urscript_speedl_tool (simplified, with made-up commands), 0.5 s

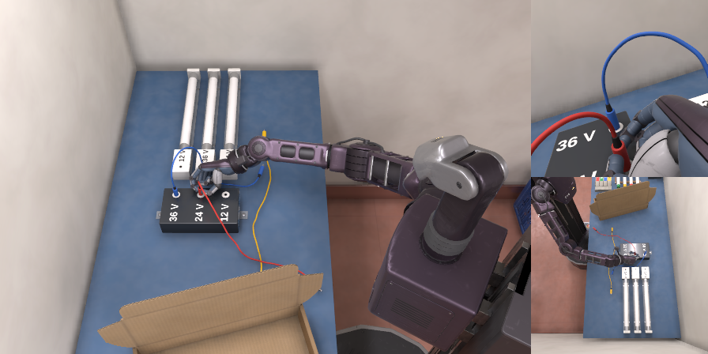R -188 1147 771, -44 55 -71, -86 -3 51, 0, tips 16 31 89, 16 49 92, 5 38 52, -9 36 47, -19 35 43. Base. Camera 1211, -1 81 58, 100 1 0

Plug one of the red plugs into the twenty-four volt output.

speedl(in_tool([0.026, 0.009, -0.014, -0.01, 0.01, -0.02]), a=5)
rq_move(234)
set_thumb([-0.003, -0.052, 0.026])
set_index([-0.013, 0.055, 0.040])
set_middle([0.000, 0.000, 0.000])
set_ring([0.000, 0.000, 0.000])
set_little([0.000, 0.000, 0.000])
set_base([0.000, 0.000, 0.000])
